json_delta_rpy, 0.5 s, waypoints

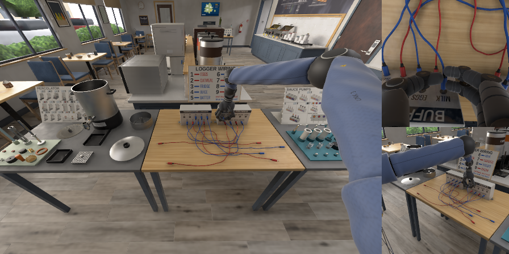R 977 -256 87, 9 0 -100, -1 100 0, 1, tips 0 -15 159, 15 6 160, -15 11 161. Base. Camera 143 -5 710, 77 0 -64, 0 -100 0

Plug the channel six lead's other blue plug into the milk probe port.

{"arm": {"position": {"x": 9.5, "y": -0.9, "z": 0.4}, "rotation": {"roll": 0.0, "pitch": 0.0, "yaw": -0.1}, "grip": 0.00, "thumb": {"thumb_x": 0.0, "thumb_y": 17.9, "thumb_z": -12.0}, "index": {"index_x": 0.0, "index_y": -13.9, "index_z": -9.1}, "middle": {"middle_x": 0.0, "middle_y": -16.0, "middle_z": -9.8}}}
